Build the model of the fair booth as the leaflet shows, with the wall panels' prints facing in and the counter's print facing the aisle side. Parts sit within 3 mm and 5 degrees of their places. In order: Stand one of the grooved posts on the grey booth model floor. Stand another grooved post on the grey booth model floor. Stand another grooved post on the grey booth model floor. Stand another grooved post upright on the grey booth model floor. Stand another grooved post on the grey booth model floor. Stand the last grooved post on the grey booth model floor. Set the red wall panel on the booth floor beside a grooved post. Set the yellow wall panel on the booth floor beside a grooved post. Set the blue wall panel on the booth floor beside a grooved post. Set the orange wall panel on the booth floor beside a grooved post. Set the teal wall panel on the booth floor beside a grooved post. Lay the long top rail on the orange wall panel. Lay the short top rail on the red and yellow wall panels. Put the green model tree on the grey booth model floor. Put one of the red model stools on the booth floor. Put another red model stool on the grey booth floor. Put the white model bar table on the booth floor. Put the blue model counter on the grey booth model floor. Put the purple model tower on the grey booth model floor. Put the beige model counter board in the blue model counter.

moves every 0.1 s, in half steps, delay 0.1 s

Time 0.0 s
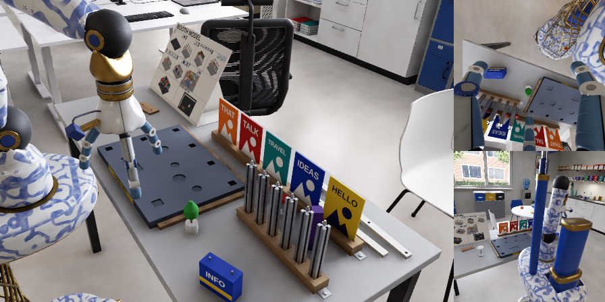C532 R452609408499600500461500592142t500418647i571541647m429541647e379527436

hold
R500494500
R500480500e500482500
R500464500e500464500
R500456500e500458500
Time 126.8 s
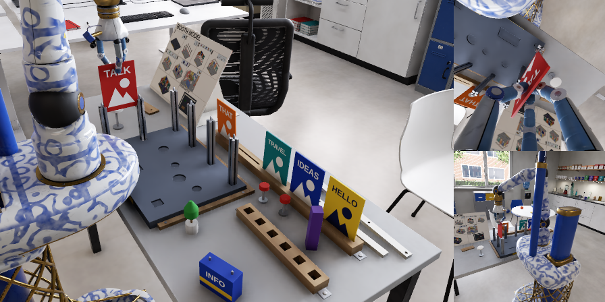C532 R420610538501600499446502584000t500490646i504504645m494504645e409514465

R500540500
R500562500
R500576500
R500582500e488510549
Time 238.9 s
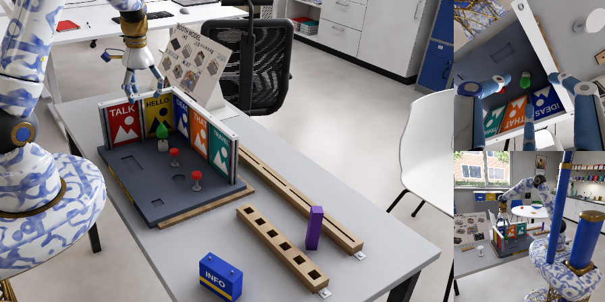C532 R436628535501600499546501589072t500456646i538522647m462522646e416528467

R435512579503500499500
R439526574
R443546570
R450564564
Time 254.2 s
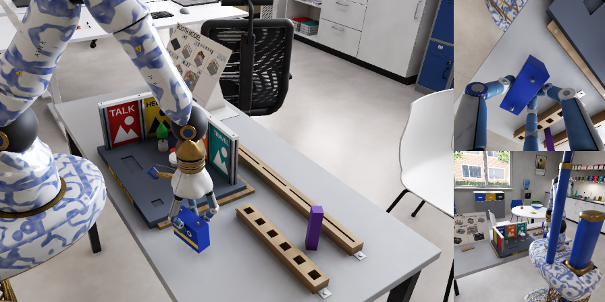C532 R481658429500600499569500572026t500465647i507512642m490511642e438527429

R447494586500506500500
R445494586500508500500t500520493i496486494
R444494587501508503500
R446494588501508503500
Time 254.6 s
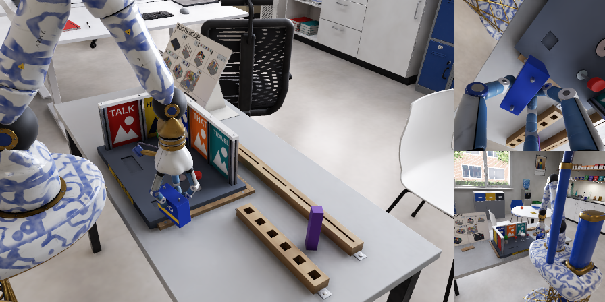C532 R469657449501600499573500568026t500465647i507512642m490511642e430523439

R447494586502508501500
R445494586502506501500
R445494586502506501500
R447494586502508501500i496485494m504488496
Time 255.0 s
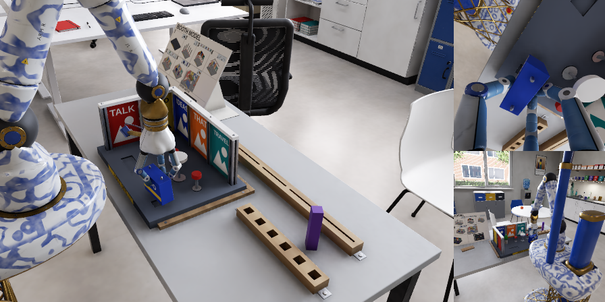C532 R457656468500600499577500564026t500465647i507512642m490511642e423522448

R447494586502508501500
R447494586501508503500
R447496586501508503500
R448496584502506501500
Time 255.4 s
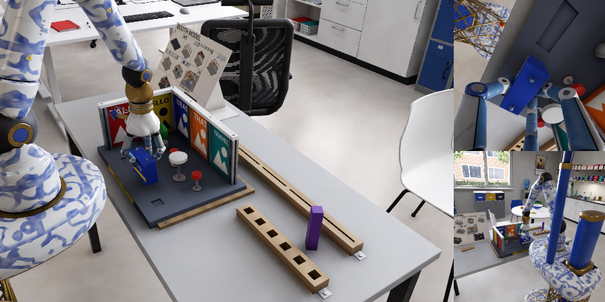C532 R445655487500600499581500559026t500465647i507511642m491511642e416523456

R448494584502506501500
R457498567500506500500i497485494m503488496
R468504552
R481510529502502501500
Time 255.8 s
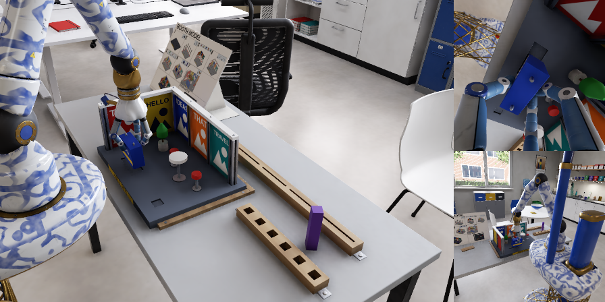C532 R434654505500600499584500554026t500465647i508511642m491511642e411525465

R494510510
hold
hold
hold
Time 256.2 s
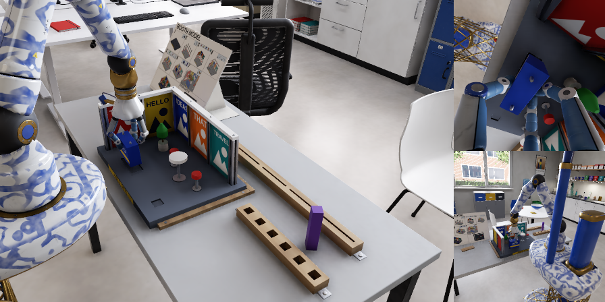C532 R432656509500600499585500553026t500465647i508511642m491511642e410527468

Ri498484495m502488496
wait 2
R503510503496498505500
R507522505490496509500
R507522503492496508500
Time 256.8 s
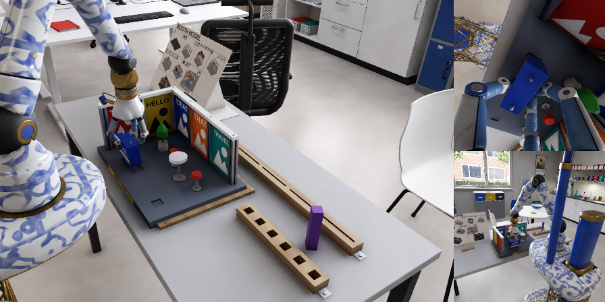C532 R432657509499600498584502554026t500464647i508511642m491511642e412528469

R502516501
R498512499
R500510500
R500508500
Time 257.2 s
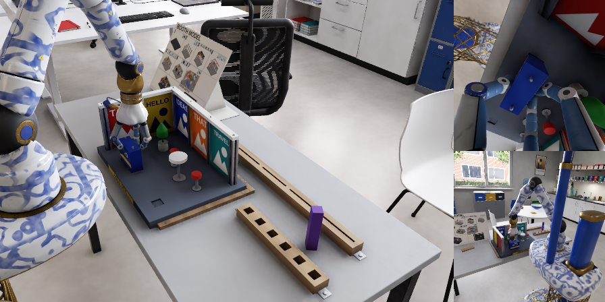C532 R433661509496600495583506555026t500464647i508511642m491511642e415531473

R500508500i499484495m501488497
hold
hold
Rt500516495i497491497m503495498
R500500500t500506498i500496499m500497499
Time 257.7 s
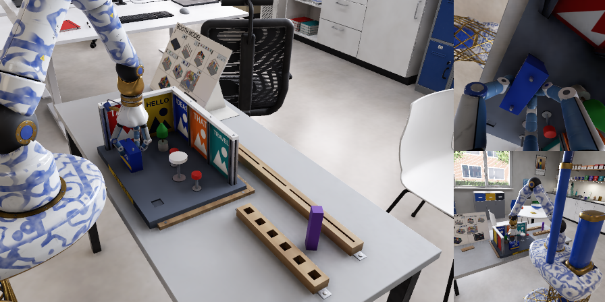C532 R433663509495600495583507555027t500464647i508511642m491511642e415532474

Rt500499500i501500500m499500500
R500496500t500499500i501500500m499500500
R500482500t500499500i502501500m498501500
R501464498t500499500i503501500m497501500
R509442493t500495499i508503501m491504501
R523428486500504500500i518506503m484506503
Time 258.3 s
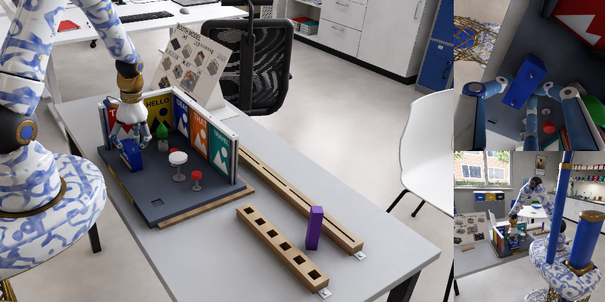C532 R433659509496600495583506555031t500461647i510512642m489512642e414530471

R548442468500508500500t500498500m485505504
R572464452498510499500t500502500i513504503m488503503
R586476444498512499500t500504500
R588478445501512498500t500505500i504500501m496501501
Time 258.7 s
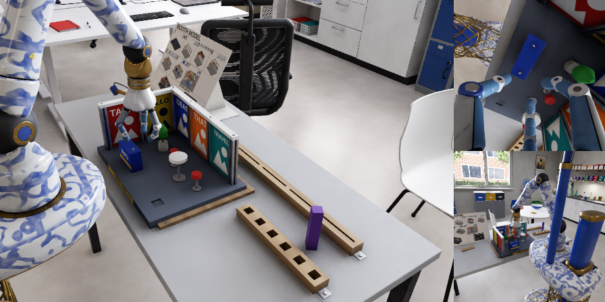C532 R443647503496600496586506551054t500458647i527517645m473517645e414524461

R586478444501512498500t500505500
R586476443500514500500
R584478444498514499500
R584478444499512497500
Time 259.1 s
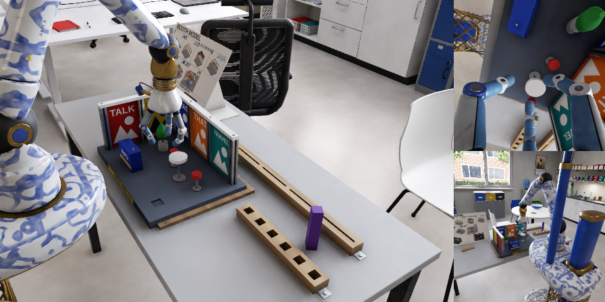C532 R462641490495600497590506542055t500464646i530517646m470518646e419523454

R585478446499512497500
R586478444501512498500
R586478444501512498500
R584478444499512497500
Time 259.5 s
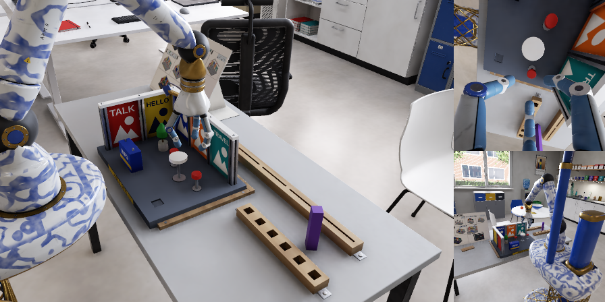C532 R481637478496600498594505534055t500464646i530517646m470518646e426524451

R586482444499512497500
R586488444501514498500
R586498444501514498500
R586510444500512496500
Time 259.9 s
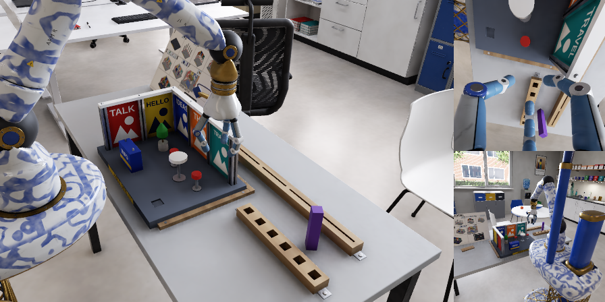C532 R499632465496600498597504524055t500464646i530517646m470518646e435528448

R586518444500512496500
R586518444501512498500
R586518444501512498500
R586520444500512496500
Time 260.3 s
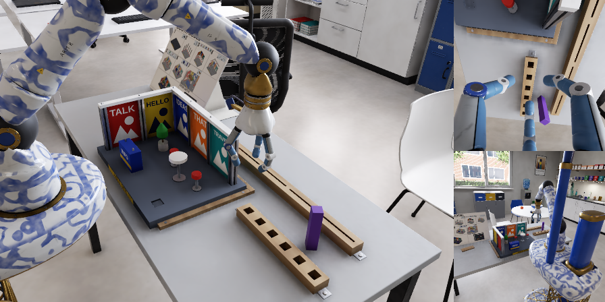C532 R518635453497600498599504515055t500464646i530517646m470518646e448537446

R586520444500512496500
R585518446500512496500
R586518444500514496500
R585518446502512496500
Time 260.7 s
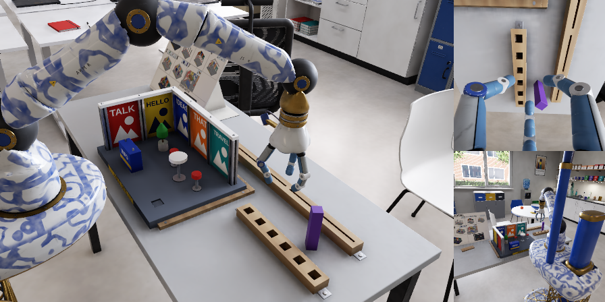C532 R537639441498600498600502506055t500464646i530517646m470518646e461551441

R570516455501510498500
R555512466501508498500
R534508480
R519506491499502497500
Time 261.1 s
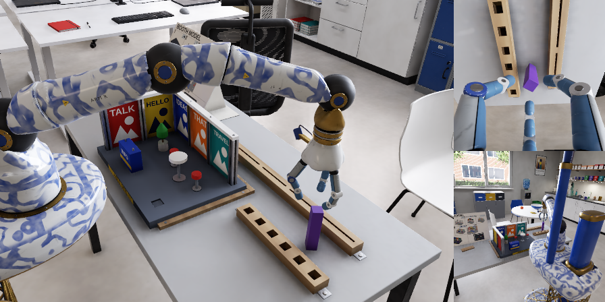C532 R553642430498600499600502498055t500464646i530517646m470518646e473572433

R508502497499502497500
hold
hold
hold
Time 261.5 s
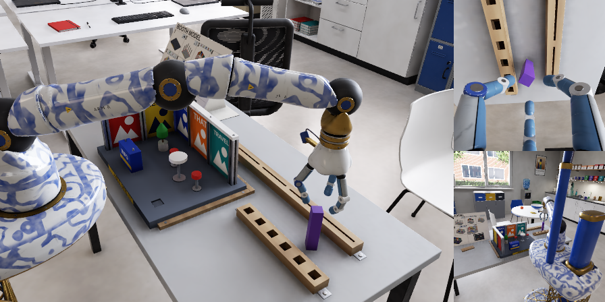C532 R555643429499600498600501497055t500464646i530517646m470518646e474577431

hold
R500514500t500505500i496498500m504497500
R500530500
R500540500i496498500
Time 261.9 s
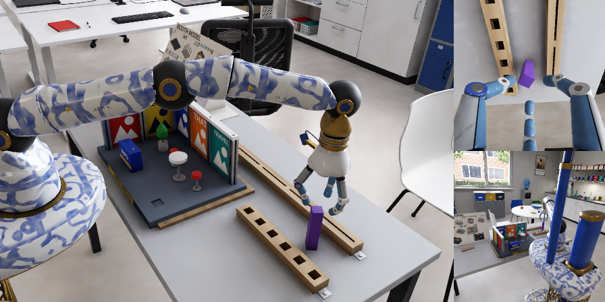C532 R555645429499600498600501497051t500467646i529517646m471517646e474577431

R500540500501502498500t500504500i496498500m504498500
R500530500t500504500i496498500m504498500
R502518501t500504500i496498500m504498500
Rt500504500i496498500m504498500
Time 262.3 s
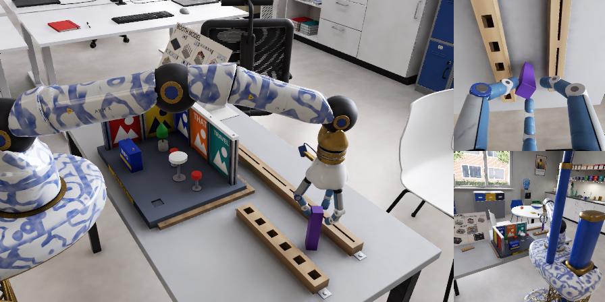C532 R555653429500600499600500496040t500472646i524514646m476514646e475579432

Rt500504500i496498500m504498500
Rt500504500i496498500m504498500
Rt500504500i496498500m504498500
Rt500504500i496497500m504497500
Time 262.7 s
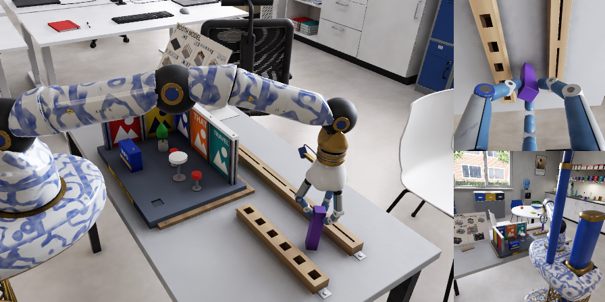C532 R555654429500600499600500496030t500477647i520512647m480512647e475579432

Rt500502499i497498499m503498499
Rt500507497i490494495m510494495
Rt500513494i483490491m517491491
Rt500515493i481489489m519490489
Ri482490490m518491490
Rt500509495i481493490
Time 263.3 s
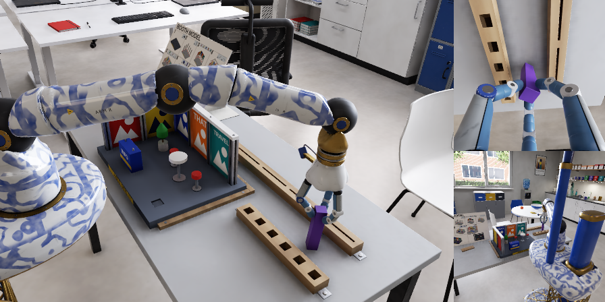C532 R555654429500600499600500496023t500482645i518508646m482509646e475579432

R498494499t500506498i481495491m519493491
R498488499i480496491m519494491
R497478501
R495470502500498500500t500506497m520494491
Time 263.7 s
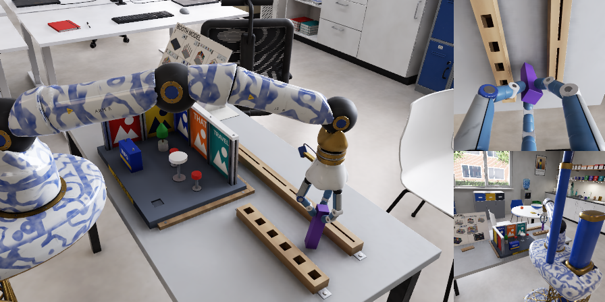C532 R555653429500600499600500496021t500484644i518507645m482508645e475578432

R475458509500494500500i480496490
R449452518497492501500m521495490
R424460527497488501500i479496490
R408478534497484501500
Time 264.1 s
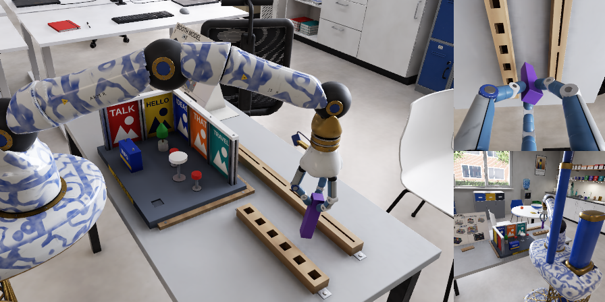C532 R549644431500600498600500500021t500485644i518508645m482508646e470565435

R401490535497482501500t500504498i479497490m521495490
R401494535497482501500
R401496535497482501500m521496490
R401498535497484501500
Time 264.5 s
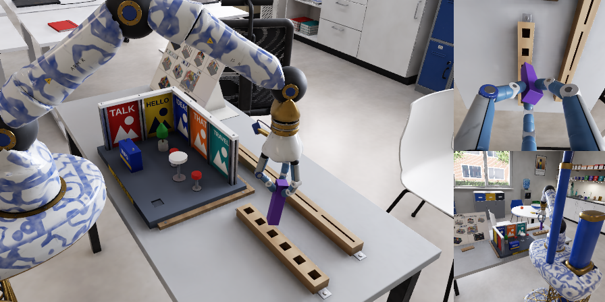C532 R529641438501600497599499512021t500485644i518508645m482509646e455543441

R400498537497484501500t500503498i480498490
R403498536497482503500t500503499i479498491
R401498535497482503500
R403500536497484501500t500502499m521497490
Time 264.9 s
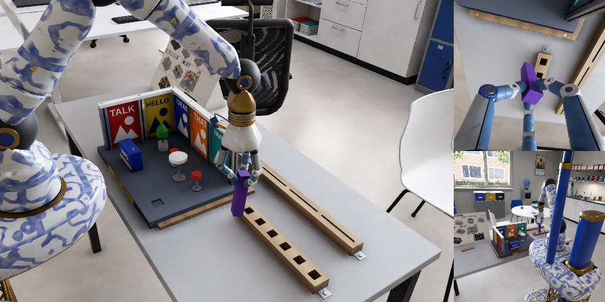C532 R507641446502600495597499526021t500485644i518509645m482509646e440530443

R403498536497484501500i478497490
R403498536497482501500
R404498534497482501500i479498490m522497490
R404498534497484501500t500501500
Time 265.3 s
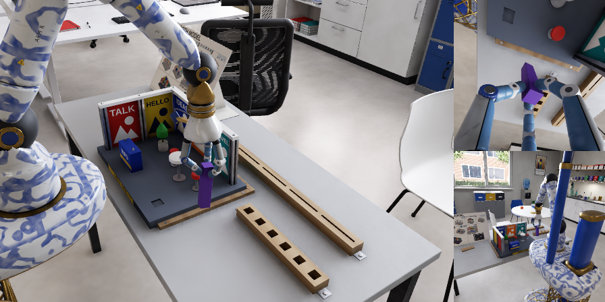C532 R485641454504600494592499538021t500485644i518509645m482509646e426522444

R403498536497484501500i478498490
R406500535497484501500
R424504527499486502500
R442508519499490502500
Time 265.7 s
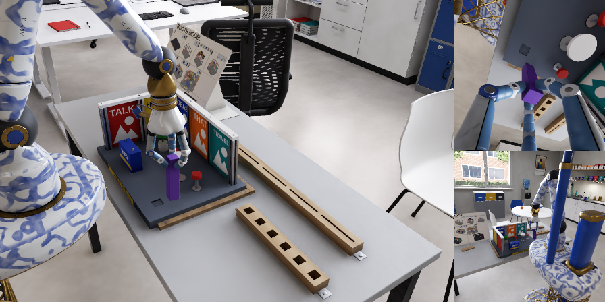C532 R464641462506600492587499550021t500484644i518509645m482509646e413518442

R469510513t500501500
R487510505
R497506501
Rm522498489
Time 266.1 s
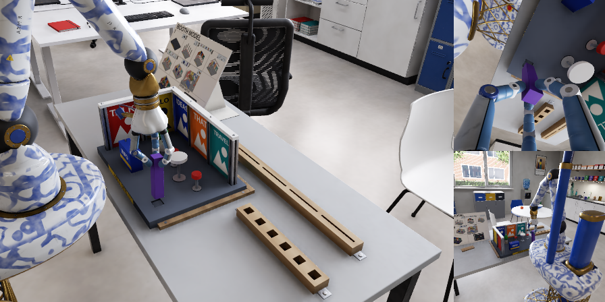C532 R456643465506600492584500553021t500484644i518509645m482509646e411517442

R500498500500498500500
hold
hold
R499510497
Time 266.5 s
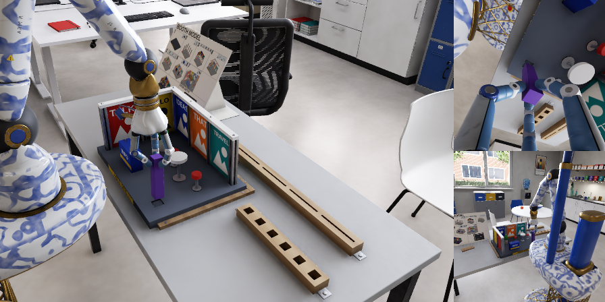C532 R456643465505600492584500554021t500485644i518509645m482510645e411517442

R497518497
R499518497500498500500
R498516499
R500512500
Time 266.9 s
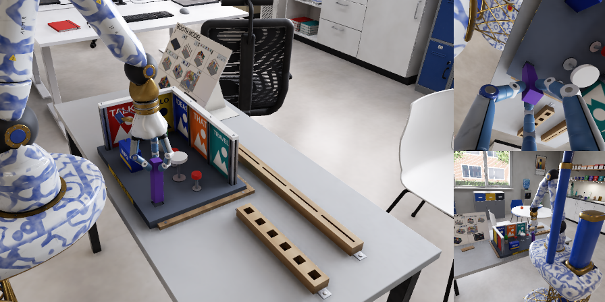C532 R456647464505600492584500555021t500485644i518509645m482510645e413518444

R500506500
R501502503
R502500505
R501500507t500500499
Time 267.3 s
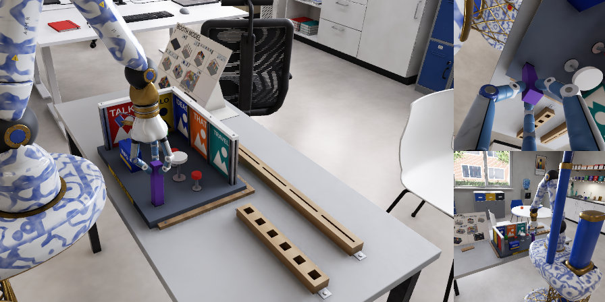C532 R456648464505600492584500555021t500485644i518509645m482510645e414518445

R500502506
R501504503
R501504498502500501500
R498504490509500499500t500500501
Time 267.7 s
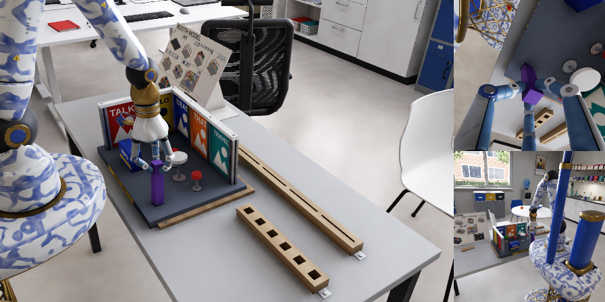C532 R456649465505600492584500555022t500484644i518509645m482510645e415519446

R496504483514500497500
R495502481517500496500t500508496i483491491m517491491
R495504481514500497500
R499502487t500507496
